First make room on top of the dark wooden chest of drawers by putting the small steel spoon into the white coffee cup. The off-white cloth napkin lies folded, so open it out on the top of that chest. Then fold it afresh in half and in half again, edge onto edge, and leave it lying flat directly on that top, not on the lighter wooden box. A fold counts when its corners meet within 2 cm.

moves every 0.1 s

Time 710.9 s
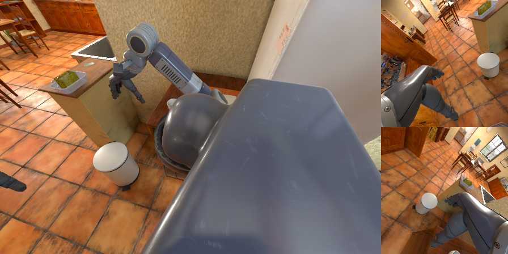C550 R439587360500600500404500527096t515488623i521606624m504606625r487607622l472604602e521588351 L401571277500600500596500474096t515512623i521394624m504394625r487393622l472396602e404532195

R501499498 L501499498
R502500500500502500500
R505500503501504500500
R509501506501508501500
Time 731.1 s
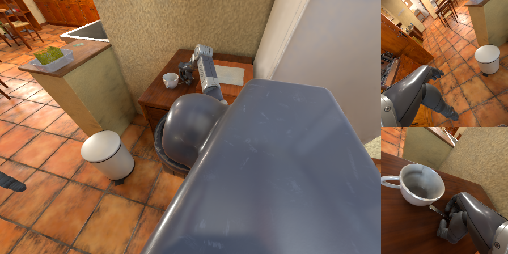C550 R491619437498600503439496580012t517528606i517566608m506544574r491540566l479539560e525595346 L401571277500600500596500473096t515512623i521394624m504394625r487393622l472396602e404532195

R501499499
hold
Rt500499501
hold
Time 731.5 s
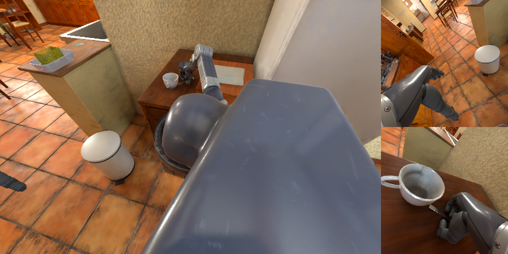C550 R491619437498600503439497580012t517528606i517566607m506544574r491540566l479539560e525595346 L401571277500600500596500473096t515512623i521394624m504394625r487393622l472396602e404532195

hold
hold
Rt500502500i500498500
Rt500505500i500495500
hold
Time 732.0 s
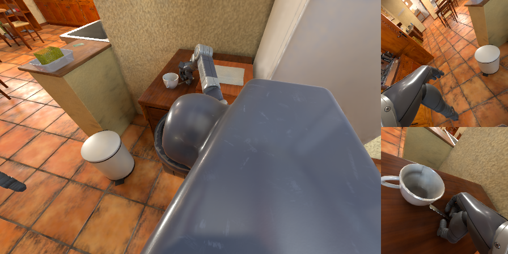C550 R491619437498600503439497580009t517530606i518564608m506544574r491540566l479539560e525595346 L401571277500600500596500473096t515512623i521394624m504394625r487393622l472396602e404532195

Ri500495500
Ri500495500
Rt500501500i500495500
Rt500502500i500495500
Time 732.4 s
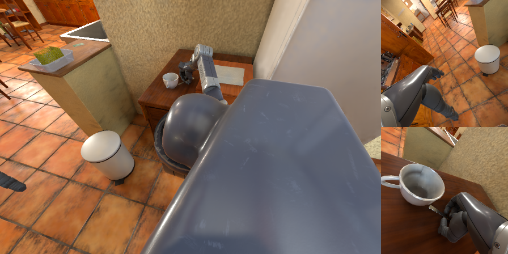C550 R491619437498600503439496580003t517533606i518558608m506544574r491540566l479539560e525595346 L401571277500600500596500473096t515512623i521394624m504394625r487393622l472396602e404532195

R500500498t500503500i500495500
R501501498t501503500i501495500
R501501499t500499500i500499500
R501502499t501501498i501498498m500500499r499500499l500500499
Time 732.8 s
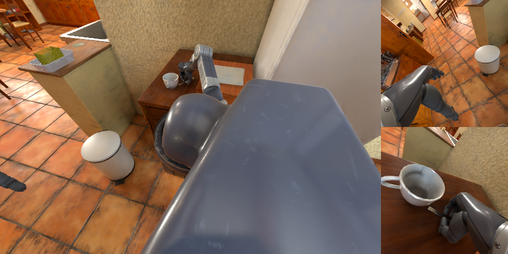C550 R491619438498600503439496580000t517534606i519555608m506544574r491540566l479539560e525595346 L401571277500600500596500473096t515512623i521394624m504394625r487393622l472396602e404532195

Rt501503498i501497498m500500497r500500497l501500497
Rr500500497
Rt500504499i500496499m500500497r500500497
Rm500500497r500500497l500500498
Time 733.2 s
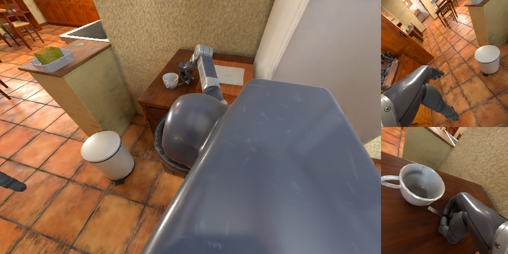C550 R491619438497600503439496580000t518535606i519555608m507544570r490540562l479539557e525595346 L401571277500600500596500473096t515512623i521394624m504394625r487393622l472396602e404532195

Rm500500497l500500498
Ri501496498m500500497r500500497l500500498
R501499499m500500497l501501498
R501498499
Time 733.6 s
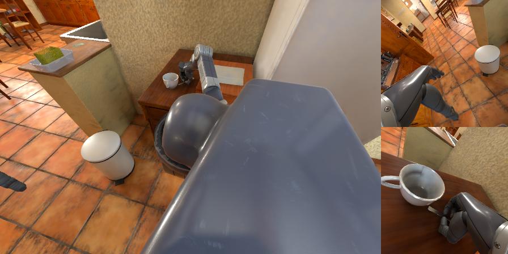C550 R491619437498600503439496579000t517535606i519555608m507544566r491540559l479540554e525595346 L401571277500600500596500473096t515512623i521394624m504394625r487393622l472396602e404532195

R502497499m500500497r500501498l500501498
R503492500
R504485501
R504479502i500495498m500501499r499501499l500501499
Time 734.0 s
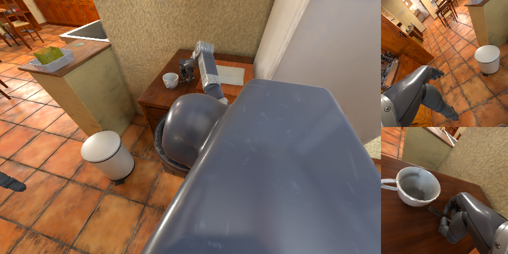C550 R492615438498600503439496580000t517535606i519555608m507544564r491540557l479541552e525593347 L401571277500600500596500473096t515512623i521394624m504394625r487393622l472396602e404532195

R505475502
R505472503
R505472503t501505498r500502500
R503481501
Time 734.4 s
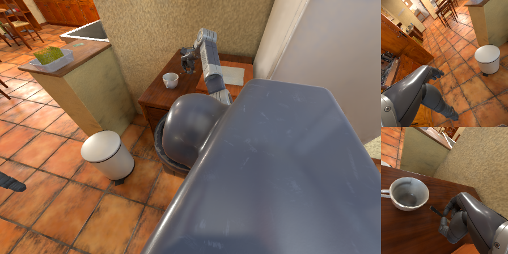C550 R494604440498600503439496579000t517535607i519554608m507545563r490542557l478541552e525586350 L401571277500600500596500473096t515512623i521394624m504394625r487393622l472396602e404532195

hold
hold
hold
hold
R501496499
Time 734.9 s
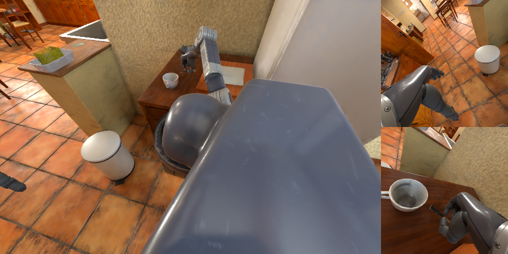C550 R494603440498600503439497580000t518535607i519554608m507545563r490543557l478541552e525585351 L401571277500600500596500473096t515512623i521394624m504394625r487393622l472396602e404532195

R501492498
R498486497
R495482495499500501500
R490476492497500504500
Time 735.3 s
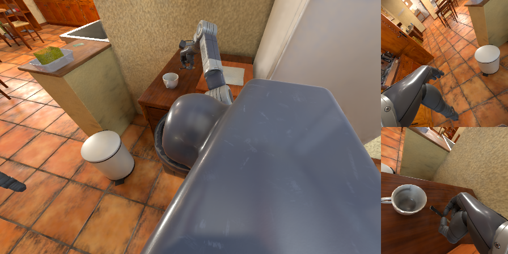C550 R492597439496600501440497580000t518535607i519554608m507545563r490543557l478541552e525583352 L401571277500600500596500473096t515512623i521394624m504394625r487393622l472396602e404532195

R486472489495501506500
R483471486495501507500e497487505
R480472484494500508500e497488504
R477482482493500510500
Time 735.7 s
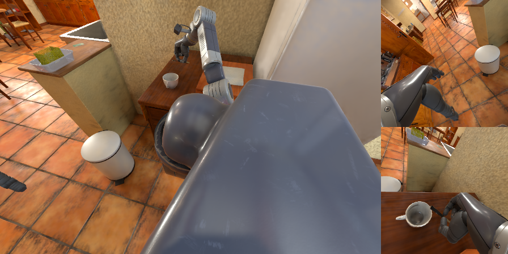C550 R484585433485599493441497580000t518535607i519554608m507545563r490543557l478541552e524578354 L401571277500600500596500473096t515512623i521394624m504394625r487393622l472396602e404532195

R473494481492501511500
R472506480492501512500
R471511479492501512500
R474513480492501511500
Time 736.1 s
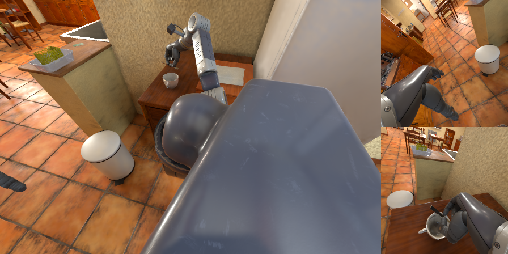C550 R470588424468593482443496582000t518535607i519554608m507545563r490543557l478541552e521585352 L401571277500600500596500473096t515512623i521394624m504394625r487393622l472396602e404532195

R478511483493500509500
R485507488495500507500
R491503492497500504500
R496501496
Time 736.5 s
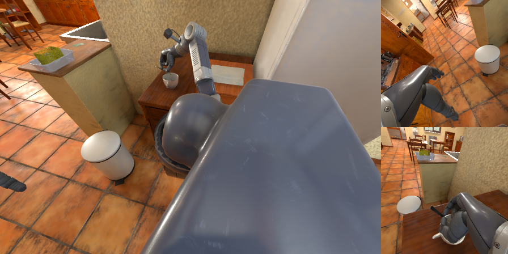C550 R464591419460588476443497582000t518535607i519554608m507545563r490543557l478541552e518591350 L401571277500600500596500473096t515512623i521394624m504394625r487393622l472396602e404532195

hold
hold
hold
R501502498
R501506498
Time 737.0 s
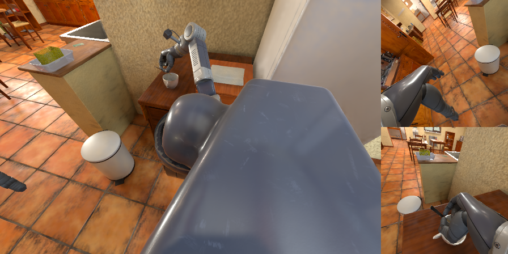C550 R464592419460588476443497582000t518535607i519554608m507545563r490543557l478541552e518592350 L401571277500600500596500473096t515512623i521394624m504394625r487393622l472396602e404532195

R501513499
R501518499500501501500
R501518498
R501515499
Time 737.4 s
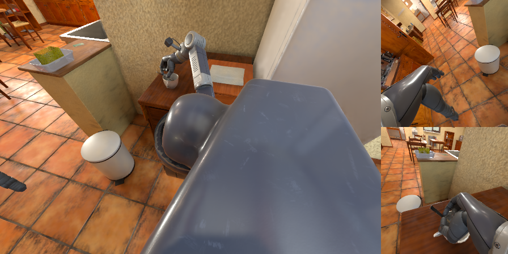C550 R464599419459588476444497583000t518535607i519554608m507545563r490543557l478541552e517596348 L401571277500600500596500473096t515512623i521394624m504394625r487393622l472396602e404532195

R501510499501500500500
R500506498
hold
hold
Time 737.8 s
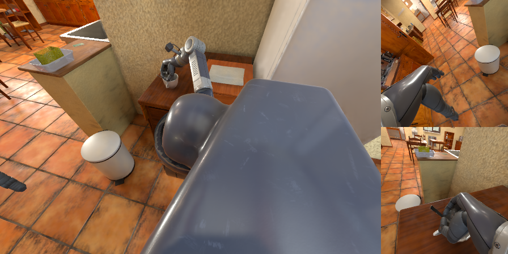C550 R463602419459588476444496583000t518535607i519554608m507545563r490543557l478541552e517598347 L401571277500600500596500473096t515512623i521394624m504394625r487393622l472396602e404532195

hold
R501499499t500503499i500498499
Rt501500500i500499500
Rt500498500i500502500
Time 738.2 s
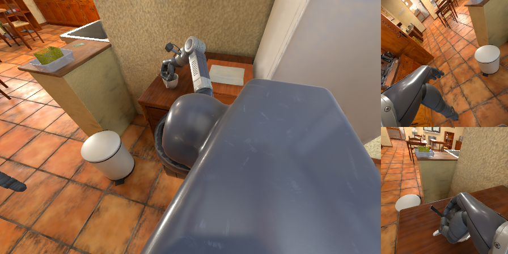C550 R464602419459588476444496583000t518535607i519554608m507545563r490543557l478541552e517598347 L401571277500600500596500473096t515512623i521394624m504394625r487393622l472396602e404532195

Rt500496501i500503500
Rt500495500i500505500
Rt500493501i499510500m500499503r500500502l500499501
Rt499494499i498510499m500499506r500498503l501498503
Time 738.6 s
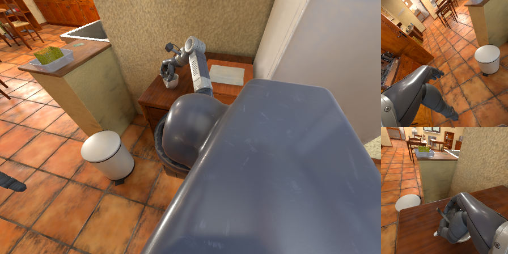C550 R464602419459588476444496583008t518529607i518560608m507545564r490543557l478541552e517598347 L401571277500600500596500473096t515512623i521394624m504394625r487393622l472396602e404532195

Rt500497499m500498507r500499503l500498506
Rt500499499m500499507r500497504
Ri500501500r500498504
Rm500501503l501500502
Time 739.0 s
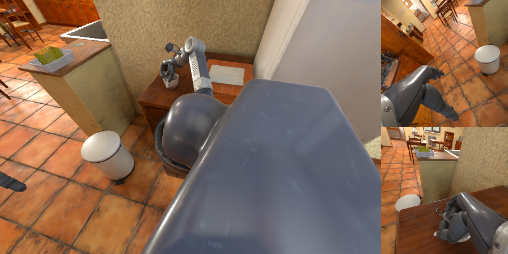C550 R464602419459588476444496583014t518526606i517567608m507543572r490540562l478539558e517598347 L401571277500600500596500473096t515512623i521394624m504394625r487393622l472396602e404532195

Rr500500502
Rr500500502l501500502
Rl500500501
Rr500501501
Rr500501501
hold
R501495498e503496502
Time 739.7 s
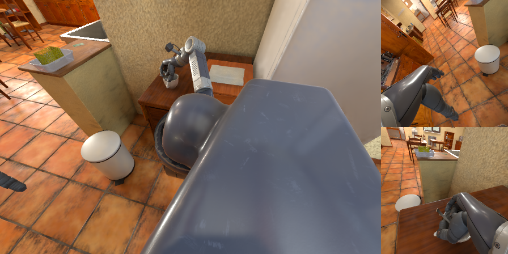C550 R464602419459588476444496583015t518526606i517567608m507544574r490540566l479539560e517598347 L401571277500600500596500473096t515512623i521394624m504394625r487393622l472396602e404532195

R501487498
R502478500501500500500
R504470501503499499500
R506470502506498497500
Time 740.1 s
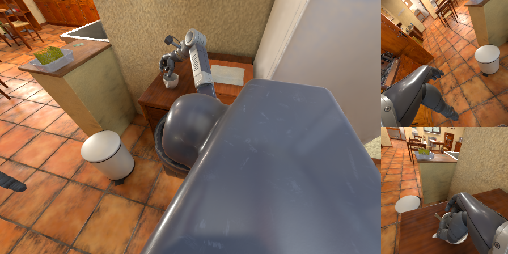C550 R464594420460589478443495582015t518526606i517567608m507544574r490540566l479539560e518594349 L401571277500600500596500473096t515512623i521394624m504394625r487393622l472396602e404532195

R506478501511497495500
R507485501514496493500
R507488502515495493500
R508488503516495493500
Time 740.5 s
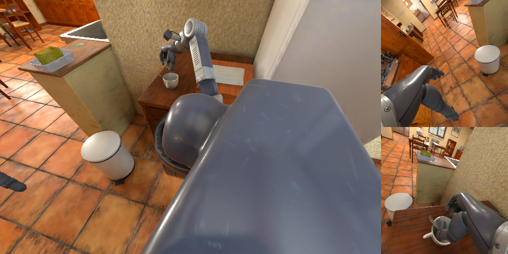C550 R467587422469595493438485577015t518526606i517567608m507544574r490540566l479539560e520591350 L401571277500600500596500473096t515512623i521394624m504394625r487393622l472396602e404532195

R509489503516496493500
R509490502514497494500e509499498
R507492502512497495500
R506493501509497496500
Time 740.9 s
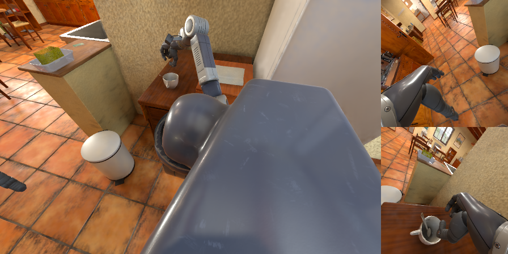C550 R471583424479597513432476569015t518526606i517567608m507544574r490540566l479539560e524591349 L401571277500600500596500473096t515512623i521394624m504394625r487393622l472396602e404532195

R504496500505498497500
R502497500503499499500
hold
hold
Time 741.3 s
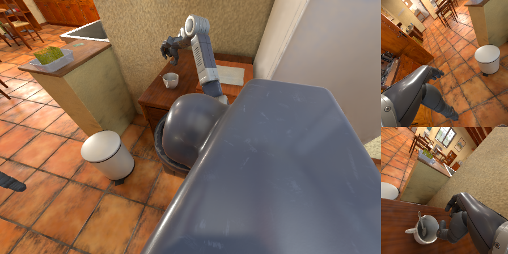C550 R472582425481597518430474566015t518526606i517567608m507544574r490540566l479539560e524591349 L401571277500600500596500474096t515512623i521394624m504394625r487393622l472396602e404532195

hold
Rt500498504i499504506m499500505r500500501
Rt500488514i499516515m499503521r500498512l501499504
Rt500475517i501529516m498524542r498507537l501500525
Rt499469512i503532508m498548543r496545553l497523546
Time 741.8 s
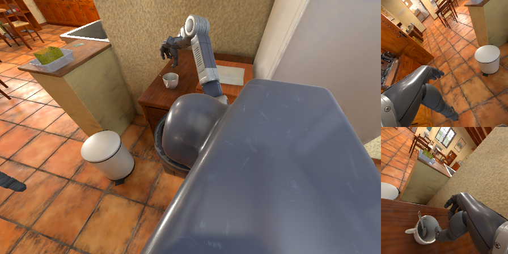C550 R472582425481597518430474566050t518508622i517591625m504555608r490541593l480536576e524591348 L401571277500600500596500473096t515512623i521394624m504394625r487393622l472396602e404532195

Rt500475504i505520502m499557528r497561542l492558539
Rt498487499m500534510r498551517l492562516
Rt498494499i502502500m500519501r501529500l497538498
Rm500507499r501513498l500514495
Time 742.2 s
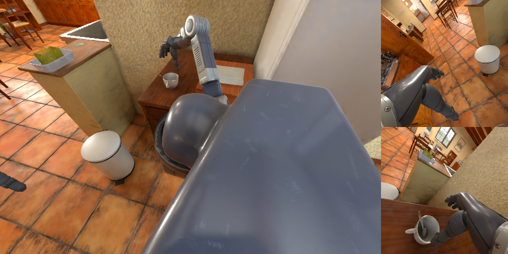C550 R472582425481597517430474566096t515489623i521606624m504603626r487603623l472599605e524591349 L401571277500600500596500473096t515512623i521394624m504394625r487393622l472396602e404532195

hold
R501500498l500504498
R501506498
R501514499l500502499
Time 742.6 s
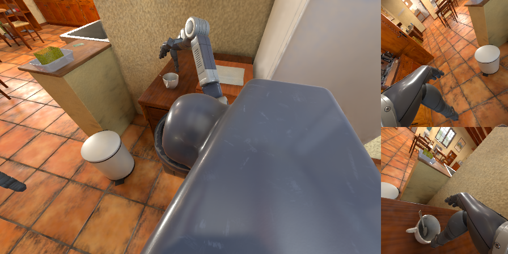C550 R472584425481597518430474566096t515488623i521606624m504606625r488607622l472604602e524592348 L401571277500600500596500473096t515512623i521394624m504394625r487393622l472396602e404532195

R502528500501500500500
R502539500
R502539500
R502533499501501500500
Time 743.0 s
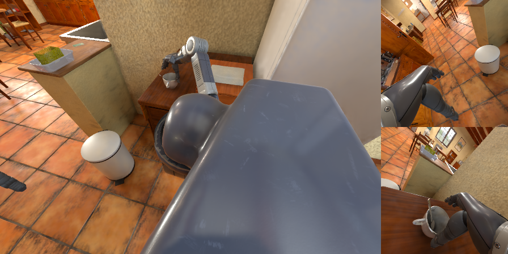C550 R472600425481596518430473566096t515488623i521606624m504606625r488607622l472604602e523601343 L401571277500600500596500473096t515512623i521394624m504394625r487393622l472396602e404532195

R502523499
R501514499e502506494
hold
R501501499
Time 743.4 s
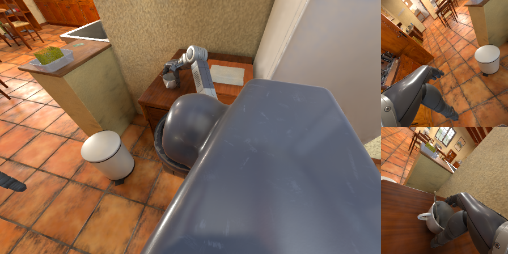C550 R473605426481596519430473566096t515488623i521606624m504606625r488607622l472604602e524605339 L401571277500600500596500474096t515512623i521394624m504394625r487393622l472396602e404532195

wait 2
Rt500509501i500496501m500496500r500496500l500497502
Rm500495500r500495500
Rt500508501i500494501m500495500l500497502
Rt500506500i500494500m500495500r500496499l500496502
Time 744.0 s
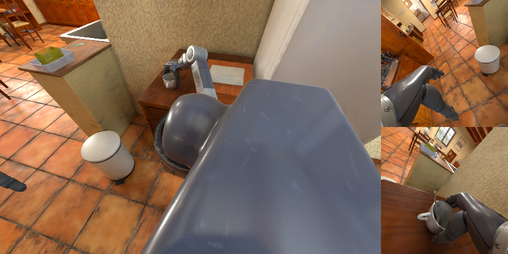C550 R473606426481596519430473566089t515497624i521601625m504601625r488602622l472601604e524605340 L401571277500600500596500473096t515512623i521394624m504394625r487393622l472396602e404532195

Rt500506500i500495500m500495500r500496500
Rt500505500i500498500m500495500r500496500l500497501
Rt500501500i500501500m500495500r500495500
Rm500495500
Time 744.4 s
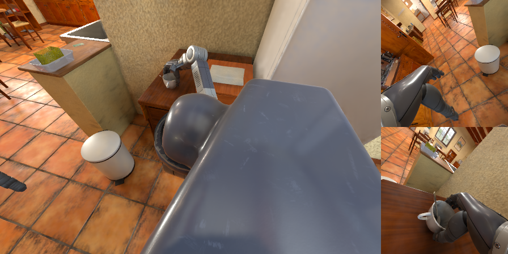C550 R473606426481596519430473566082t515500624i521598625m504595625r488597622l472597606e524605339 L401571277500600500596500473096t515512623i521394624m504394625r487393622l472396602e404532195

Rm500495500r500496500l500494503
Rt500504500i500498500m500500501r500495500l500492503
Rt500511501i500495501m500499500l500496502
Rt500518501i500492502m500497500
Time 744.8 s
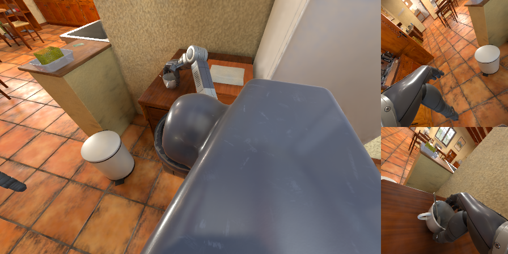C550 R473606426481596519430473566080t515501624i521598625m504594626r488591622l472591609e524605339 L401571277500600500596500473096t515512623i521394624m504394625r487393622l472396602e404532195

Rt500520500i500490501m500495499
Ri500489502m500494500
hold
Rt501517500
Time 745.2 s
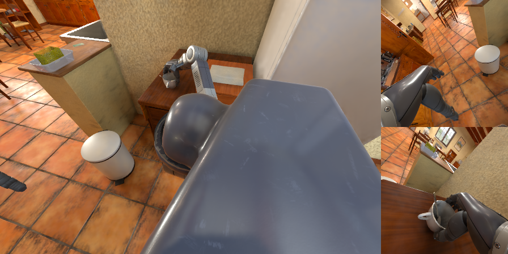C550 R473605426481596519430473566078t515504625i521598625m504594625r488590622l472592608e524605340 L401571277500600500596500473096t515512623i521394624m504394625r487393622l472396602e404532195

hold
hold
hold
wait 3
R501493498
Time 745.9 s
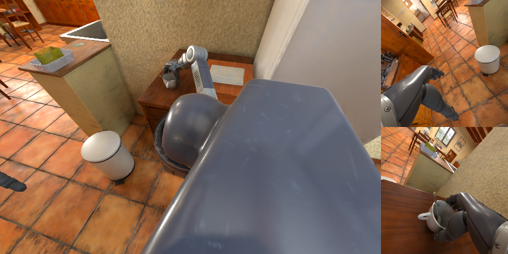C550 R473605426481596519430473567078t515503625i521598626m504594625r488590622l472592608e524605340 L401571277500600500596500473096t515512623i521394624m504394625r487393622l472396602e404532195

R502486500
R507483507501504501500t502518500i499489501
R513484515501509501500
R519489523500513500500
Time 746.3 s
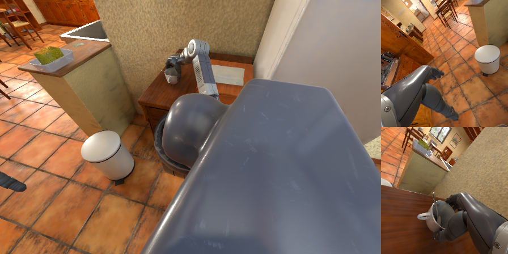C550 R477599431482596521437472572077t515503625i521597625m504594625r488590622l472592608e524602342 L401571277500600500596500473096t515512623i521394624m504394625r487393622l472396602e404532195

R522495528500515500500
R523498530500516500500
R523498530501517500500
R524498530501517500500
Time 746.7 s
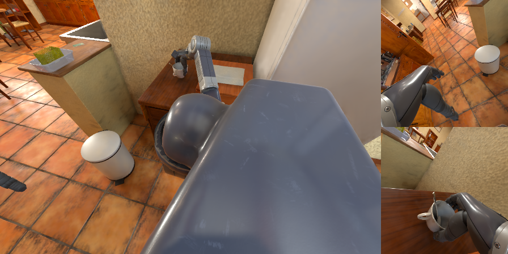C550 R487599444488596524456473586077t515503625i521597625m504593625r488590622l472592608e523597345 L401571277500600500596500473096t515512623i521394624m504394625r487393622l472396602e404532195

R524498530501517501500e499485509
R524497530501517500500
R524498530501516500500
R523498531501516500500
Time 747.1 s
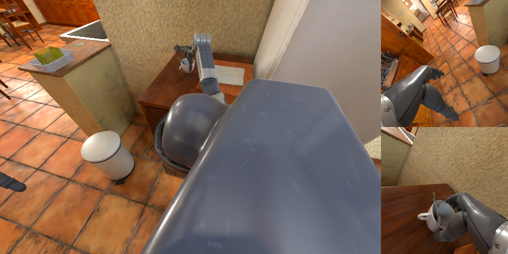C550 R497600459493596527479473594077t515503625i521597625m504593625r488590622l472592608e522590350 L401571277500600500596500473096t515512623i521394624m504394625r487393622l472396602e404532195

R523498531501517500500
R522498529501517500500
R521500527501516500500
R516505520501512500500
